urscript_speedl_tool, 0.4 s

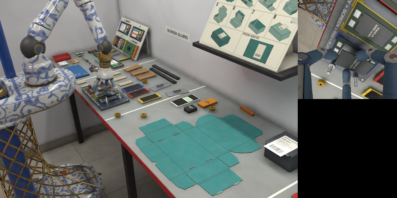R -284 754 1522, -10 99 -6, 86 12 50, 42, tips 0 -31 135, 25 12 133, -25 12 133. Base. Camera 808, -3 47 88, 100 7 0

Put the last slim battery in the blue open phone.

speedl(in_tool([-0.006, 0.002, 0.042, 0.01, 0.01, 0.00]), a=5)
rq_move(208)
set_thumb([0.000, 0.000, 0.000])
set_index([0.000, 0.000, 0.000])
set_middle([0.000, 0.000, 0.000])
set_base([0.000, 0.000, 0.000])
